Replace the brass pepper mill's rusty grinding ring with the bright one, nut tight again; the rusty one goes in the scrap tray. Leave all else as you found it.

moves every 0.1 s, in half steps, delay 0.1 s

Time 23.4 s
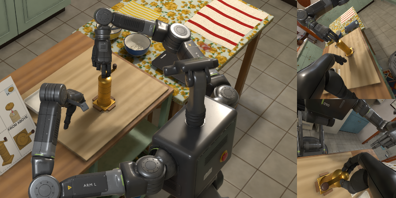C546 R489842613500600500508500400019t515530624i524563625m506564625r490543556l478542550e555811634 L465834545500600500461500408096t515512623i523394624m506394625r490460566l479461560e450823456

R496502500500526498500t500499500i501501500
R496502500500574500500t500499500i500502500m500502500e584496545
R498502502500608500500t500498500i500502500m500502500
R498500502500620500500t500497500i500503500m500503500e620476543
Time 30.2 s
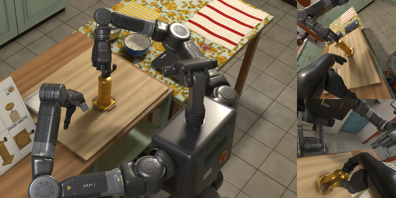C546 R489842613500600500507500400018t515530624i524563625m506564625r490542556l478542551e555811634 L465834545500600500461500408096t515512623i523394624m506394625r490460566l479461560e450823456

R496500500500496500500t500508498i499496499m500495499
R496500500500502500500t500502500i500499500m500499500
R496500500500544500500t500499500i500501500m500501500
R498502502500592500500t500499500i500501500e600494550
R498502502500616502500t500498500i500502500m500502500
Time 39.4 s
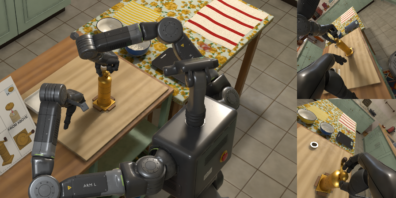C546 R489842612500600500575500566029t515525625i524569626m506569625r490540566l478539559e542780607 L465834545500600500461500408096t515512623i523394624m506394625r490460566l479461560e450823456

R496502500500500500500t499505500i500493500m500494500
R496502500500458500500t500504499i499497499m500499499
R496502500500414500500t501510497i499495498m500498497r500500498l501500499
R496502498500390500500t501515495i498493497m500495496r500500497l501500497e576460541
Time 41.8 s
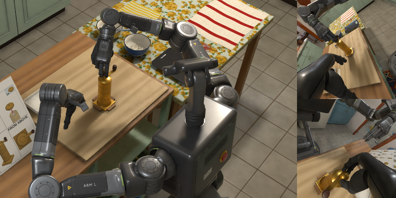C546 R489842613500600499492499400018t515530624i524563625m506563625r490543556l478541551e559811637 L465834546500600500461499408096t515512623i523394624m506394625r490460566l479461560e450823456

hold
Rt502512497i499494499m500496499
R496500500t501509497i499495499m500497499
hold
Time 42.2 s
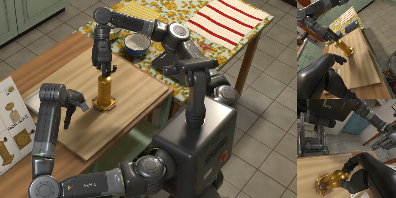C546 R489841613500600500510500401018t515530624i524563625m506563625r490543556l478541551e554810633 L465834545500600500461499408096t515512623i523394624m506394625r490460566l479461560e450823456

Rm500496499
R496496500t501509498 Lt500497501i501504501m500503500
R498478502 Lt500494502i500506502
R506460506500506500500 L498502506t500477504i500514503m500512501r500499498l500500498
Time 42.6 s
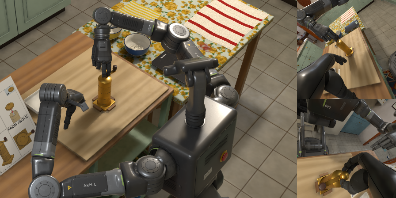C546 R489841613500600500510500401019t515530624i524563626m506564625r490543556l478541551e554810633 L465834545500600500461500408096t515512623i523395624m506394625r490460566l479461560e450823456

R529460519500528500500 L507502528500502500500t500497501i500502501m500502500r500499500l500501500
R553472534500554500500e620490557 L518504555500506498500t500504499i500497499
R576490549500574500500e657496563 L532506585500508500500t500510498r500500501l500500501
R586502554500584500500t502512497i499493498m500495498e678510555 L538508604500510500500
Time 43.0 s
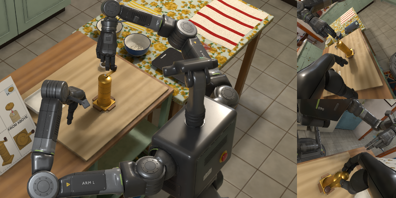C546 R496833616500600500491501400019t515530624i524563626m506564625r490543556l478541551e564807638 L467834551500600500459500409088t515503625i524400626m506400626r490459565l478461559e449823462

R586508550500586502500t502513497e682514534 L543504612502510500500e497482616
R580522545498586500500t502514496i499492497m499494497e671520517 L541510612502510500500e505486616
R566528535500582502500 L541504612502510500500e515480617
R553554530500576500500i499492498m500494498 L541510610500510500500e523486621
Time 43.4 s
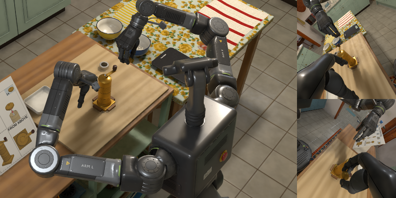C546 R514835627500600500435500424018t515530624i524563626m506563625r490543556l478541551e598809646 L476835574500600500453500412092t515508624i523402627m506398625r490460566l478461560e447821485

R539580524500562500500 L539508612502510500500e533484619
R529608519498554500500 L541508616502510500500e543482618
R514624509498546500500 L541508614502510500500
R502626502500542500500 L539506608502508500500
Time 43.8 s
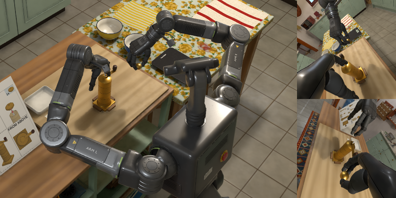C546 R524851633500600500407500463018t515530624i524563626m506563625r490543556l478541551e619815644 L486837598501600499446500416092t515508624i523402627m506398625r490460566l478461560e453819509

R496620498500538500500 L532506589502506500500
R496606496500532500500 L521504563502506500500
R498578496500522500500 L509502534
R496546498502512500500
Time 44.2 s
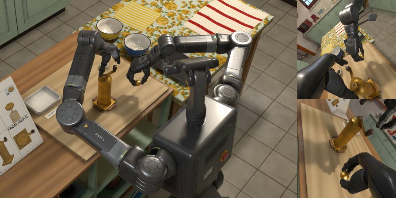C546 R524873633500600499401500488018t515530624i524563626m506563625r490543556l478541551e623822644 L493838616501600499442500418092t515508624i523402627m506398625r490460566l478461560e464817527

R496528500502506500500
R496522500t501509498i499494498m500497499
hold
R498506500
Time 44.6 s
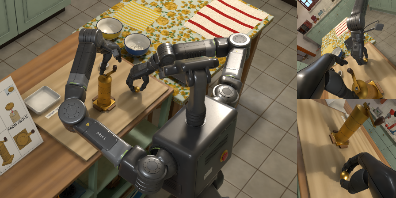C546 R524883633500600500400500496018t515530624i524563626m506563625r490543556l478541551e623824644 L494837618501600500441500419092t515508624i523402627m506398625r490460566l478461560e465817528

hold
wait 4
R498500500
hold
hold
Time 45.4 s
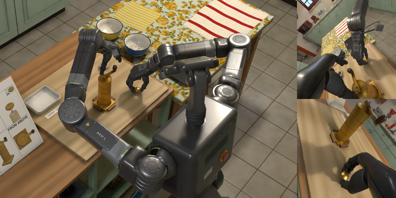C546 R524884633500600500400500496019t515529624i525563625m506563625r490543556l478541551e623824644 L494837618501600500441501419092t515508624i523402627m506398625r490460566l478461560e465817528

Rt502509498 L496504500
R498500498t501505499i499498499m500498499 L496516500
Rt499500500i500501500m500501500 L496528500
Rt500499500 L496530500
R496500500t500498500i500501500m500502500 L496528502
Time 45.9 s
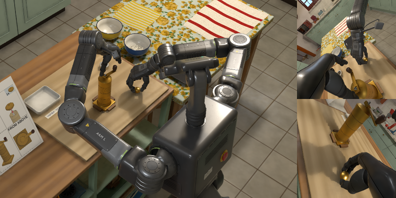C546 R525884633500600500400500496020t515529625i524564625m506564625r490543556l478541551e623824644 L494840619501600500441501419092t515508624i523402627m506398625r490460566l478461560e464819528

Rt500498500i500502500m500502500 L496524502
R496498500t500497500i500504500m500503500 L498522500
R498488498t500492500i500509500m500508500r500498503l501498502
R498476498t500487500i499513500m500513500r500498506l500498505 L496506498
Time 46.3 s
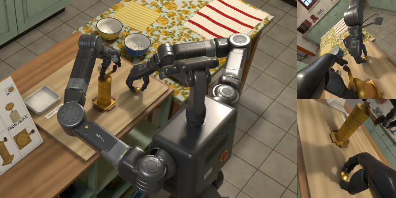C546 R525884633500600500400500496024t515527625i525566626m506566625r490543556l478541551e623824644 L494845619501600500441500419092t515508624i523402627m506398625r490460566l478461560e464822527

R498458498t500484500i499516500m500517500r500499505
R496446498t500482500i499517500m500518500r500500503e520482493
R496452500t500485500i500515500m500515500r500500502l500500502 Le506486508
R496464500r500500502
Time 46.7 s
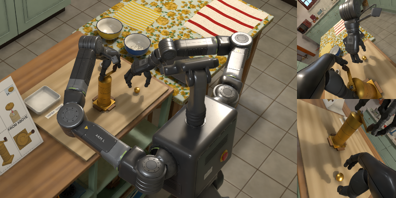C546 R525877633500600500400500496054t515512625i524581626m507582625r490541561l478539555e623822644 L494846619501600500441501419093t515508624i523402627m506398625r490460566l478461560e464822527

R496480500r500500502l501500502
Rr500500502
Rr500500502l500500502
Rr500500502l500500502
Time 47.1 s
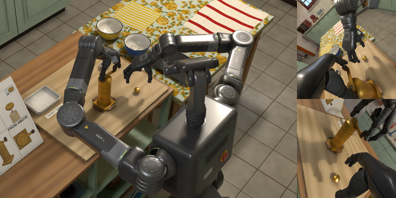C546 R525870633500600500400500496079t515500625i524593626m507593625r490541564l479539558e623820643 L494846619501600500441500419093t515508624i523402627m506398625r490460566l478461560e463821527

hold
R498502498 Lt500495500i501500499m500506500
Lt500489500i501505499m500511500
Lt500489500i500505499m500512500
Lt500490500m500512500
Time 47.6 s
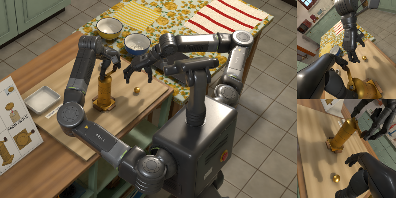C546 R525870633500600500400500496079t515500625i524594626m507593625r490541566l479539559e623820643 L494846619501600500441501419079t515500625i524406627m506406625r490460566l478461560e463821527

Lt500497500i500506499
Lt500499500i500498500m501500500
Lt500493500i500501500m501501499r500500499l501500499
Lt500485500i499503500m500503499r500500497l501500497
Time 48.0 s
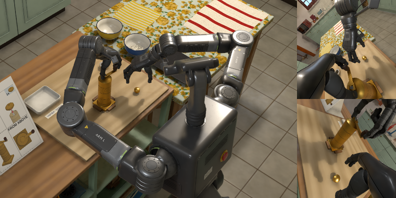C546 R525870633500600500400500496079t515500625i524594626m507593625r490541566l479539559e623820643 L494846619501600500441500419074t515498624i524407626m506411625r490460566l478461560e463821527

Lt501482500i499507501m500507500
Lm500507500r500500497l501500497
Lt501483499i499509500m500508499r500500497l501499497
hold
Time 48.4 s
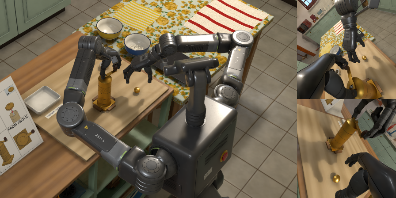C546 R525870633500600500400500496079t515500625i524594626m507593625r490541566l479539559e623820643 L493846618501600500441500419070t515495625i524407626m506413625r490460562l479461556e463821527

Li499509500m501506499r500500497l500500498
Lt501482500m501504500r500499497l500500498
hold
hold
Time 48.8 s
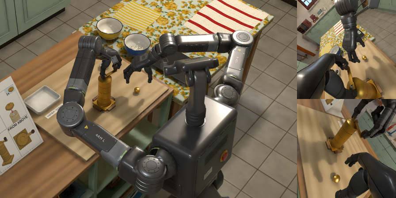C546 R525870633500600500400500496079t515500625i524594626m507593625r490541566l479539559e623820643 L493846619501600500441500419069t515495624i525408625m505415625r490459559l479460553e463821527

L498498500506500498500r500499498l500499498
L496494498514500491500
L494490494517500485500
L494486494517500485500t501483499r499499499l500499499
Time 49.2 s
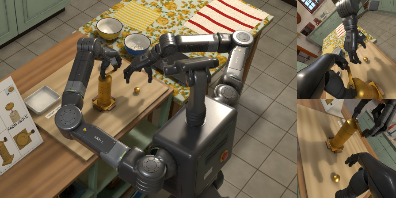C546 R525870633500600500400500496079t515500625i524594626m507593625r490541566l479539559e624820643 L494845619503600505441505419069t515495625i525408625m505414625r490458557l479459551e462823525

L494482496516500489500
L496476498512500492500
L496468498506500494500
L496454498
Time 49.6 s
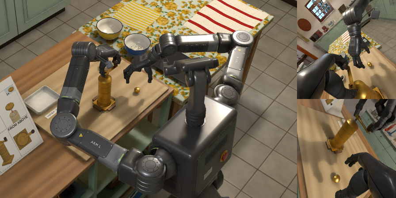C546 R525870633500600500400500496079t515500625i524594626m507593625r490541566l479539559e624820643 L493841618511598516442519421068t515494625i525407625m505415625r490458556l478458551e459827521

L489450478500498500500i497511501
L480454443500494500500
L468470407500490500500e461486424
L461490386500488498500e456498400
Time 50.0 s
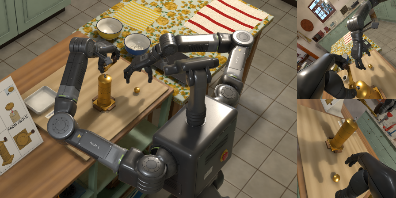C546 R525870633500600500400500496079t515500625i524594626m507593625r490541566l479539559e624820643 L491830611511598517445521419068t515493625i525406625m505415625r490457556l478458551e457823517

L461504378500486498500e461508390
L461508376500486498500e471510387
L461510376498488500500e479508383
L461510378498488500500
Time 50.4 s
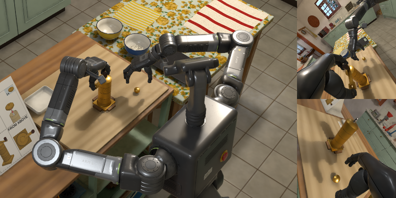C546 R524870633500600500400500496079t515500625i524594626m507593625r490541566l479539559e624820643 L484830588510598519452522415068t515493625i525406625m505415625r490457556l478458551e448825492

L459510378498488498500
L459508376498486498500
L463508387498488498500
L470508409498490498500
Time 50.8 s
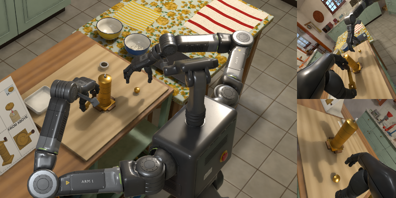C546 R525870633500600500400500496079t515500625i524594626m507593625r490541566l479539559e624820643 L476832559508598520462521410068t515493625i525406625m505415625r490457556l478458551e448828465

R494488500500502500500 L480506443
R490464498500506500500 L489504474498498500500
R484430495500512498500 L494502494
R480402489500516498500 Lt502485500i497512501m502504500
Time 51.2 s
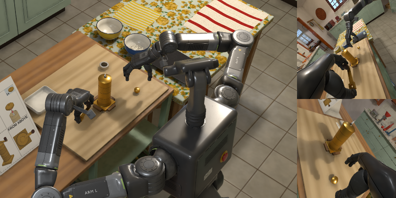C546 R524867633500600500400500498079t515500625i524594626m507594625r490541566l479539559e623820644 L473832549507598520465521409068t515493625i525406625m505415625r490457556l478458551e452829451

R465388481500520500500
R449390470500522500500e452446502
R426410459500526500500 Le498490504
R406438448500530500500
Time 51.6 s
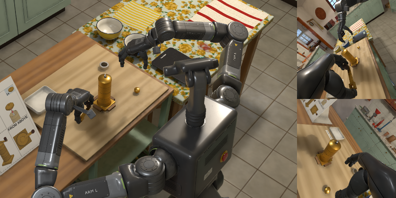C546 R516842628500600500401500514079t515500625i524594626m507594625r490541566l479539559e614811645 L473832549507598519465521409068t516494625i525406625m506415625r490457556l478458551e452829451

R393468440500532500500
R387490437500530500500
R406520448500524500500
R441558466500514500500
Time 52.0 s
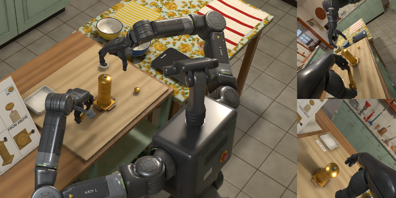C546 R494836615500600500406500535079t515500625i524594626m507594625r490541566l479539559e588799643 L473832549507598519465521409068t516494625i525406625m506415625r490457556l478458551e452828451

R473580487e488520505
R492582496500502502500 Lt500484499m502503499
R496572498
R496556498
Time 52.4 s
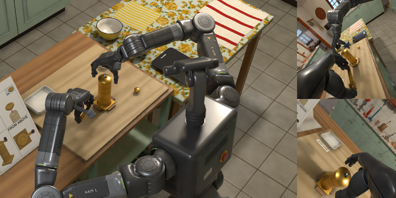C546 R490852612500600500408500539079t515500625i524594626m507594625r490541566l479539559e579801642 L473832549507598519465521409068t516494625i525406625m506415625r490457556l478458551e452828451

R496536500
R498518500
hold
hold
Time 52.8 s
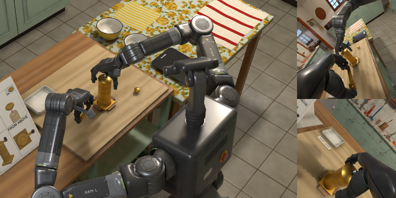C546 R489858612500600500408500539079t515500625i524594626m507594625r490541566l479539559e578806643 L473832549507598519465521409068t516494625i525406625m506415625r490457556l478458551e452828451

hold
Rt500504500i500496500m500495500
R498502498t500509500i500490500m500489500
Rt500510500i500489500m500488500
Rt500510500i500490500m500488500
Rt500509500i500489500m500488500
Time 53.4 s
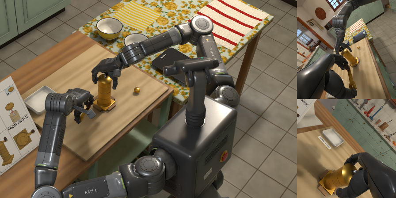C546 R490858612500600500408500539062t515507625i524585626m507584625r490541566l479539559e578806643 L473832549507598519465521409068t516494625i525406625m506415625r490457556l478458551e452828451

Rt500509500i500488500m500492500
Rt500509500i500495500m500502500
Rt500502499i499499499m500498499
Rt501508499i499496499m500494498r500500498l500500498
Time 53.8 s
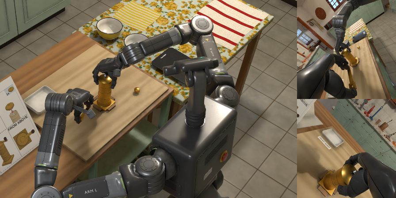C546 R489858612500600500408500539049t515513625i524576626m507578626r490541566l479539559e578806643 L473832549507598519465521409068t516494625i525406625m506415625r490457556l478458551e452828451

R496500500t501514497i499491498m500489497r500500497l501500497
R496490500t501515498
R496476500t501517497i499489498m499488497r500500497l501501497
R496454498r500500497
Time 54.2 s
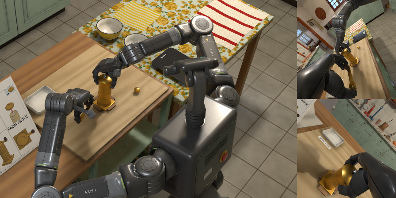C546 R490858612500600500408500539047t515514624i524576625m507577625r490541563l479539557e578805643 L473832549507598519465521409068t516494625i525406625m506415625r490457556l478458551e452828451

R498436498m500489498l500500498
R498416500r499500497l500500498e522462493
R496404500e522452489 Lt499485499i496513501
R496396500t501519498i499492499m500491498r500501497l500501498
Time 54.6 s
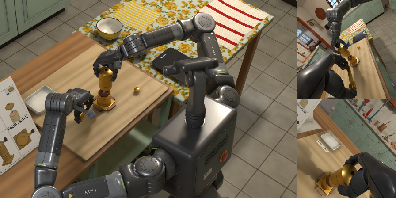C546 R490845612500600500408500539047t515514624i524575625m506576626r490541560l479540554e579800641 L473832549507598519465521409068t516494625i525406625m506415625r490457556l478458551e452828451

R492400502
R469422521
R440444545i499491499r500501498l500501499
R417476564e463498488
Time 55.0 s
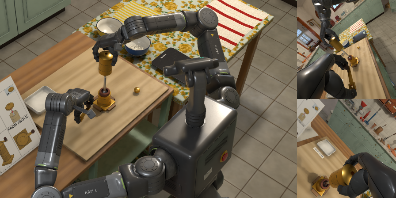C546 R488825614500600500408500539047t515514625i524575625m506576626r490541557l479541552e578792638 L473832549507598519465521409068t515494625i524407626m506415625r490457556l478458551e452828451

R407506570e453510488
R413546566500500500500e460528496
R430578553e468544505
R455604534e491548516 Lt502484499m502503500
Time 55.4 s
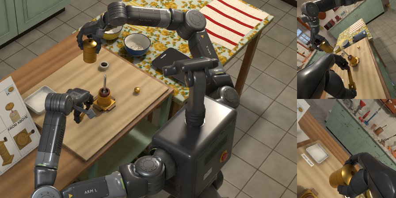C546 R470825627501600499408501539047t515514625i524575626m506576626r490542556l478542551e566794634 L473832549507598519465521408068t515494625i524407626m506415625r490457556l478458551e452828451

R479620515e511554524
R494628502e517552525
R498626500e519552523
R498616500e517550519
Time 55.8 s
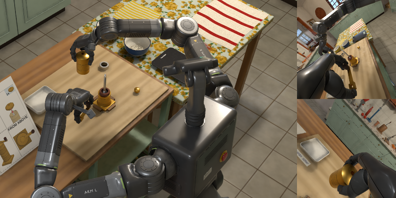C546 R465849631500600500408501539047t515514625i524575626m506576626r490542556l478542551e562805637 L473832549507598519465521409068t516494624i524406626m506415625r490457556l478458551e452828451

R496604498e511546514
R496574498e508532510
R498544498e510516508
R498528500
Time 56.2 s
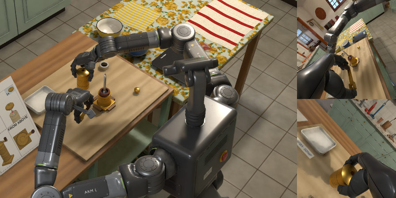C546 R465870631500600500408500539047t515514625i524575626m506576626r490542556l478542551e562814639 L473832549507598519465521409068t516494624i524406626m506415625r490457556l478458551e452828450

R496518500
R496512500
hold
hold
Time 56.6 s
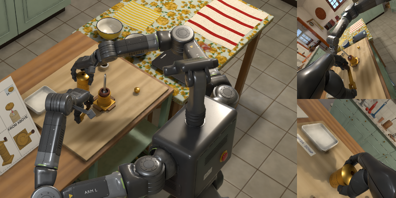C546 R465874631500600500408500539047t515514625i524575626m506576626r490542556l478542551e562816639 L473832549507598519465521409068t516494624i524406626m506415625r490457556l478458551e452828450

Rt500509499i499496499m500495499
Rt501500500i500499500m500499500
R498500500t500499500i500501500m500501500
Rt500499500i500502500m500502500
Rt500499500i500502500m500502500
R496498500t500498500i500503500m500503500
R496482500498502500500t500493500i500509500m500509500r500500503l500499501
R496458500496502500500t500489500i500514500m500513500r500499503l501497503
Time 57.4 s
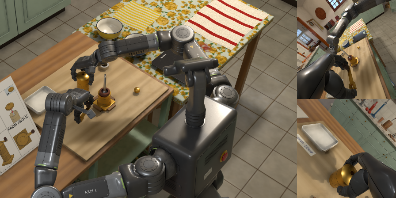C546 R465874631500600500408500539053t515511625i524578626m506579626r490542556l478542551e562816639 L473832549507598519465521409068t516494624i524406626m506415625r490457556l478458551e452828451

R498424502494504502500t500485499i499517499m500516499r500498507l501498505
R498398502490508504500i499513499m500512499l500499503
R502382500488508506500l500500502e526450503
R510384494484510507500t500498500i500502500r500500502l500500502e536450504 Lt500485499i496512500
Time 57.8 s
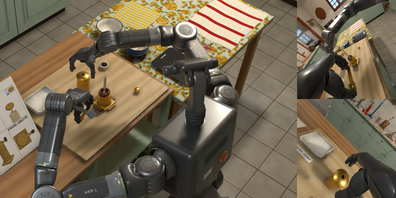C546 R465859631498600495409500542084t515497624i524596625m507596625r491540562l479539556e564811639 L473832549507598519465521409068t516494624i524406626m506415625r490457556l478458551e452828451

R537406474479514513500r500500502e565466517
R564434455469518517500e595488530
R586468442465520521500r500500502l500500502e613504533
R591496436467520521500e621520531
